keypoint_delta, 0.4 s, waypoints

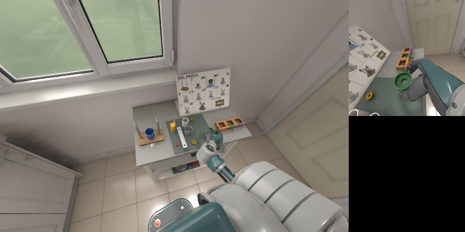R 219 646 387, -13 63 77, 99 1 15, 53, tips 15 13 124, 24 81 125, 6 80 125, -10 41 57, -22 41 52. Base. Head -26 51. Camera 736, 0 78 63, 100 0 0

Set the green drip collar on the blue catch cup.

R466497497515500502486499497t501518497i499490499m500492499r500502499l500500500 B500500500 E500500
